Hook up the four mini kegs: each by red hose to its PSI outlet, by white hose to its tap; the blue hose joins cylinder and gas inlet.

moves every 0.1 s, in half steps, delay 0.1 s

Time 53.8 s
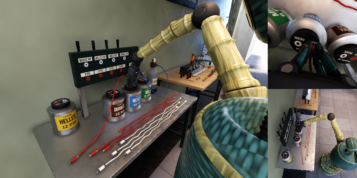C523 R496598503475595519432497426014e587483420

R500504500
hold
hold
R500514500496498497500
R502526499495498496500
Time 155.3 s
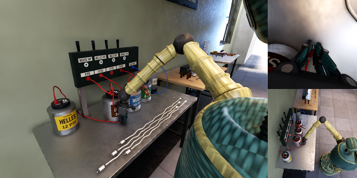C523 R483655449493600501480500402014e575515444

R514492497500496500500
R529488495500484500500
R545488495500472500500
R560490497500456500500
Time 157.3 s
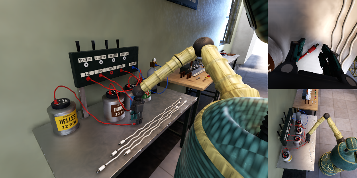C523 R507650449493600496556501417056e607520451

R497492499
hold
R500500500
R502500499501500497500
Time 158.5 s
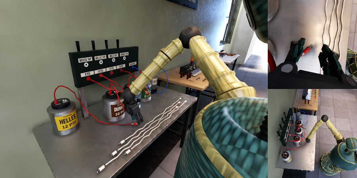C523 R510646445529593523559501419055e576506438

R510494481538494449500e342500416
R506498485539494451500e342520413
R500500491539496451500e349540417
R489504497536502453500e362560428
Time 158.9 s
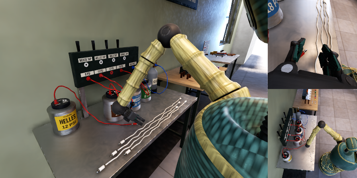C523 R512645442558567547562501422056e544505422

R480506504531512458500e383574446
R472510511521528468500e418580476
R469510515512542480500e453578506
R472510520506550490500e481570527
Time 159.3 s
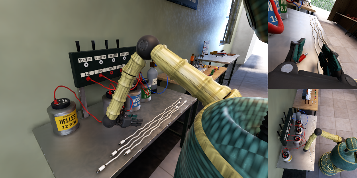C523 R508647442578536551555500416056e520520412

R474510519503548496500e496560534
R481506515500538500500e500542525
R489504509500524500500e493522504
R495502503500510500500e490508494
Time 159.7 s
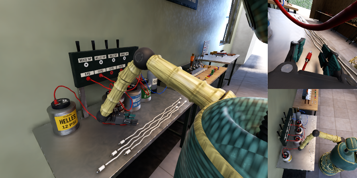C523 R503649446592531522523500403055e517532417

hold
hold
hold
R502502499500502500466
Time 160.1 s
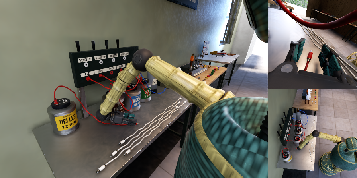C523 R502649447593531518519499402055e516533417

R502508499500504500500
R500514500
R500518500
R500520500
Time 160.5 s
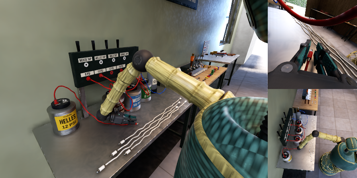C523 R502651447594531516517499401022e516535417

R500520500500500500507
hold
hold
R500504500
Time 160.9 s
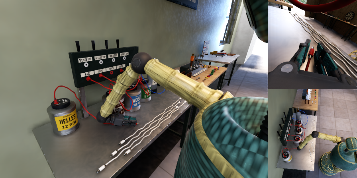C523 R502654447594531516517500401029e515538417

hold
hold
R500502500501500502500
R500502500501500502490
R500502500500500500490
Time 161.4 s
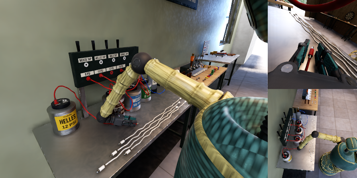C523 R502654447594531516517500401028e515538417

R500502500500500500473
hold
hold
hold
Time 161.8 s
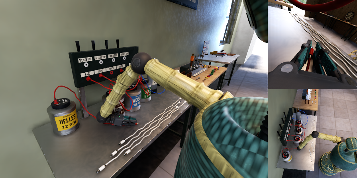C523 R502654447594530516517500401015e515538417

hold
hold
R497500495501490502500
R494496489501480502500
R491492480498462501500e487466464
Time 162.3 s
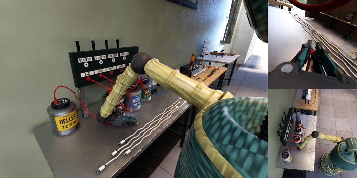C523 R502654447593531518519500402014e514537416

R493486472500448500500e485450449
R506484460500440500500e483438436
R519482451500440500500e488430433
R537476439500450500500e509438463
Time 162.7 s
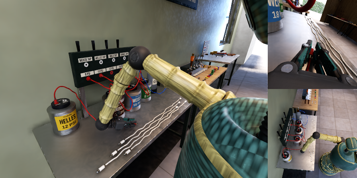C523 R501652441581531549552500414014e511527406

R553470427500468500500e528448493
R564458421496484497500e534444495
R565444423493496495500e533438486
R550422438484504488500e552426494
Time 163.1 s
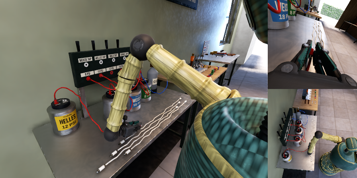C523 R512645426565531570574499432014e514515400

R531404460473506481500e567414493
R508388486461504476500
R493372499454500475500
R487366509452494479500e627418531
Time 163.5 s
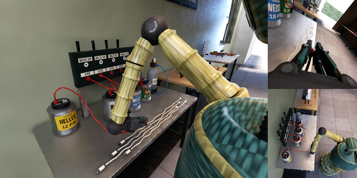C523 R519626416569536563572478434014e528497399

R484364513454486482500e634428531
R483364514457476489500e639434524
R482362512461468496500e644440516
R482364512466460505500e652446514
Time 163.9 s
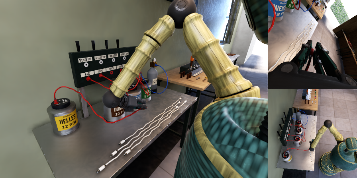C523 R515597419566549557575450455014e557480403

R482368517472452511500e658460518
R476386531477446517500e660480528
R468410550481442524500e654506543
R457442579489440529500e642534563
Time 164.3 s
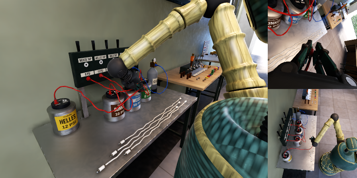C523 R511570422541566564587451495014e590472407

R450470603494440535500e633558580
R445490620502440540500e624578587
R442498626506444544500e617594588
R442502626513448548500e604606584
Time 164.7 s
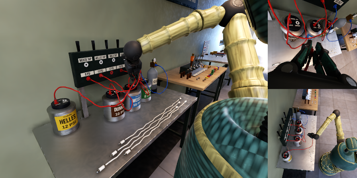C523 R501562443494573568589473536014e618483422

R440502627520452548500e592614579
R441500629525458550500e574618576
R444502629527464549500e555622570
R447508623524472539500e527608561
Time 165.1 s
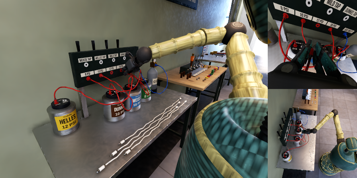C523 R489561469448553567577495564014e636505438

R447514616518480529500e499590551
R445524599512490518500
R447538582507496508500
R451548564e451546532
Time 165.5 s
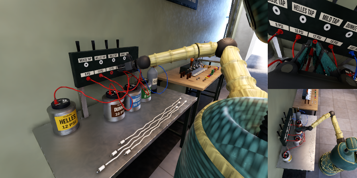C523 R477563493429531563566501575014e636522448

R458550548
R469542535
R480526522
R491512509
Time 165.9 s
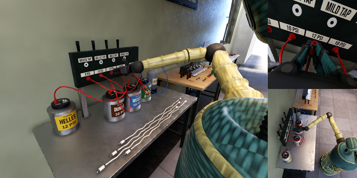C523 R468572504428529563566500575014e627529454

hold
hold
hold
hold
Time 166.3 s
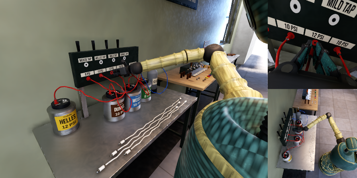C523 R467574505428529563566501575014e625530454

R493500513
R488500523
R483502528
R485500527
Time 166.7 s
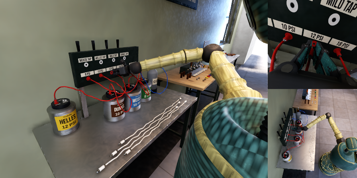C523 R465574509428530563566501575014e623530454

R488498520499500503500
R490498510
R490500508500500500500
R490500508
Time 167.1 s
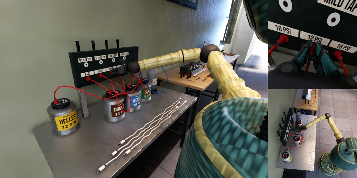C523 R463574513428529563566502575014e620530455

R489500506
R492498507
R494498506
hold
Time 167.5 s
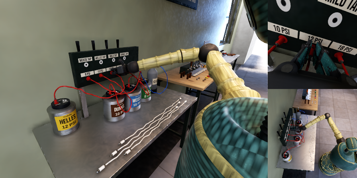C523 R462574514428530563566501575014e618530455

hold
R489500509504500503500
R483502514
R478502519505500504500
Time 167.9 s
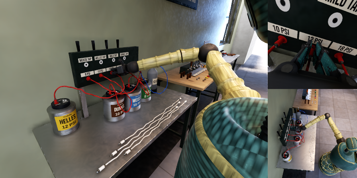C523 R461574515428529563566501575014e618530455

R478502519
R478502522e482524510
R476502522505500504500e483528511
R476504522508502510500e487536514
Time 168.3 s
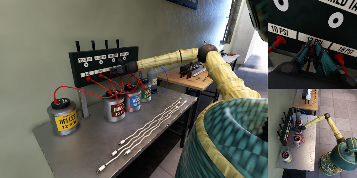C523 R460574515428529563566501575014e616531455

R478502522510502510500e491540516
R480502518e493534513
Re490520508
hold
